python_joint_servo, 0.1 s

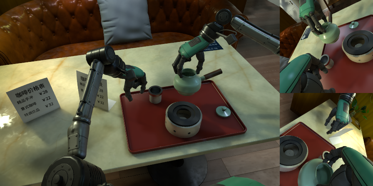R joints 92 23 -58 68 91 -81 -38, 624 -37 163, -1 -1 -100, 19 98 -1, 51, tips 16 12 125, 25 78 125, 5 79 125, -9 40 60, -21 40 54. L joints 86 45 -56 81 95 -79 -35, 611 180 140, -3 0 -100, -41 91 2, 25, tips 15 -19 125, 15 -74 126, 6 -44 74, -10 -40 66, -22 -39 59. Torso joints 149. Base. Camera 76 341 651, 70 -23 -67, -35 -94 -4
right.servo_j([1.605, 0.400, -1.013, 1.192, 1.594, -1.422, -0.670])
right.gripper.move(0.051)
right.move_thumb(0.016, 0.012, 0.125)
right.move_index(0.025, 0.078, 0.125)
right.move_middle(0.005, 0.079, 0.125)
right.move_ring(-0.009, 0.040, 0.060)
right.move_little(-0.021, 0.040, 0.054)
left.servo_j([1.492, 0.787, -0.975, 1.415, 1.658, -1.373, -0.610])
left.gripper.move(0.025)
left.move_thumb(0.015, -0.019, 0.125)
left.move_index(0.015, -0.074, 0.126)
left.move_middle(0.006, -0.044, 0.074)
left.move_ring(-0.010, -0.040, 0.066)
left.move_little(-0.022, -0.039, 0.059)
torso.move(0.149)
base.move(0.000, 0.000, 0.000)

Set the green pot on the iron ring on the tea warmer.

right.servo_j([1.616, 0.423, -1.005, 1.349, 1.590, -1.440, -0.524])
right.gripper.move(0.036)
right.move_thumb(0.018, 0.050, 0.115)
right.move_index(0.022, 0.059, 0.122)
right.move_middle(0.005, 0.058, 0.119)
right.move_ring(-0.009, 0.040, 0.057)
right.move_little(-0.021, 0.041, 0.052)
left.servo_j([1.491, 0.788, -0.976, 1.416, 1.658, -1.372, -0.610])
left.move_middle(0.006, -0.044, 0.075)
left.move_ring(-0.010, -0.040, 0.065)
left.move_little(-0.021, -0.039, 0.059)
